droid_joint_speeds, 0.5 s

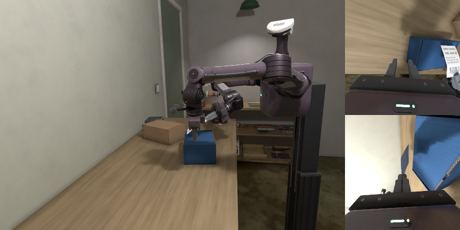R joints 84 24 -104 126 -7 -76 22, 468 101 206, 86 40 -31, -34 1 -94, 0. L joints 121 54 -123 83 -77 34 -62, 533 318 185, -1 -30 -95, -2 -95 30, 30. Torso joints 939. Base. Camera 545 1281 519, 8 -97 -23, -100 -7 -5

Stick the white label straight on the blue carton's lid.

[-0.01, -0.01, 0.01, -0.01, 0.00, 0.00, -0.01, 1.00, 0.00, 0.00, 0.00, -0.01, 0.00, 0.00, -0.01, 0.73, 0.000, 0.000, 0.000, 0.000]
